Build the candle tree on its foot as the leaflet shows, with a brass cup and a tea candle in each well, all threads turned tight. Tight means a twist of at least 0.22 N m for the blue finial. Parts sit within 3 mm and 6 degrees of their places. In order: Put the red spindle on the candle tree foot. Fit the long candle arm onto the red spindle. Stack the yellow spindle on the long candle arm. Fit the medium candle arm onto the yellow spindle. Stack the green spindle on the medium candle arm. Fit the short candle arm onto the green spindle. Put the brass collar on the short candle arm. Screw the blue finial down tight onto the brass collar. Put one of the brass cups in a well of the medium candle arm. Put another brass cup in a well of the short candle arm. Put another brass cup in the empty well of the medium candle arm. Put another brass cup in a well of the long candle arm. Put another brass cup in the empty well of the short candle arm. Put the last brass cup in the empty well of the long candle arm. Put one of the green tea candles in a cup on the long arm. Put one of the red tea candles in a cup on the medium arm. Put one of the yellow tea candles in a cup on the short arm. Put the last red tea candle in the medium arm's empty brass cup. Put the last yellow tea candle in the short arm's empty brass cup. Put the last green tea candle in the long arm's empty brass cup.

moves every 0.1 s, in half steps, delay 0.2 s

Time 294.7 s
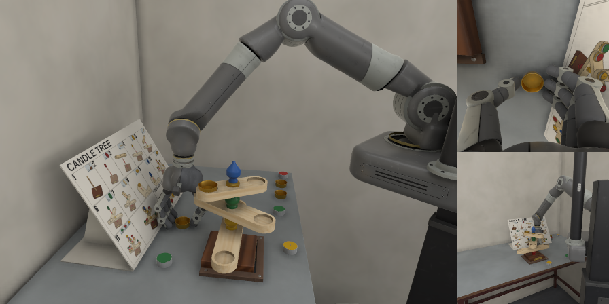C520 R473630458497600500401497512046t500464676i530533678m500533678r470533678e546493467

Rt500518495i500491498m500491498r500491498
Rt500528490i500485496m500485496r500485496
Ri500487497m500485496
Rt500516495i500493499m500484497r500493499
R500496500t500506499i500501501m500484497r500501501
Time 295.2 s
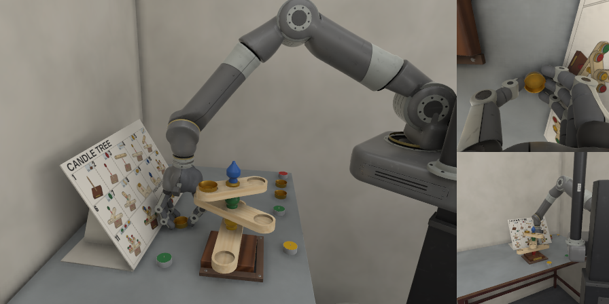C520 R473631458496600500401496512037t500474673i530522675m500535678r470522675e546493467

R500478500t500500501i500505502m500486498r500505503
R500456500500498500500t500495502i500508503m500489499r500508503
R498428493500490500500i500507502m500491498r500507502
R496408486500484500500t500498501i500505501m500493499r500505501
R497400476501478498500m500495499e533454502
